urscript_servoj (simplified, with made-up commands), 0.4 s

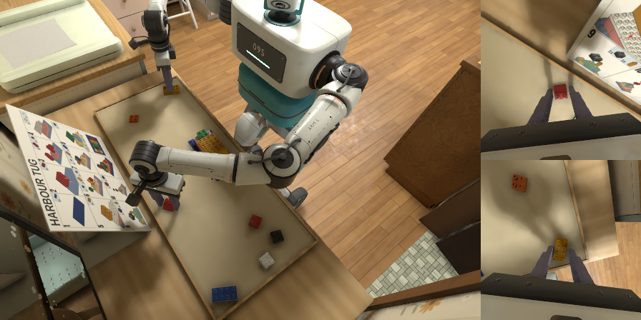R joints 98 84 -97 136 -89 90 -99, 302 -323 53, 0 0 -100, -48 -88 0, 42. L joints 85 15 -84 62 -96 92 -97, 573 99 32, 0 0 -100, 59 -81 0, 42. Torso joints 265. Base. Camera 638 489 816, -36 -40 -84, -77 64 2
right: servoj([1.7027, 1.4643, -1.6992, 2.3797, -1.5613, 1.5645, -1.7321])
right: rq_move(172)
left: servoj([1.4832, 0.2667, -1.4745, 1.0877, -1.6798, 1.5970, -1.6986])
left: rq_move(172)
set_torso([0.265])
set_base([0.000, 0.000, 0.0000])

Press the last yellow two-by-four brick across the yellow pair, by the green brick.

left: servoj([1.4855, 0.2666, -1.4736, 1.0885, -1.6784, 1.5996, -1.6979])
left: rq_move(255)
set_base([0.000, 0.000, 0.0002])
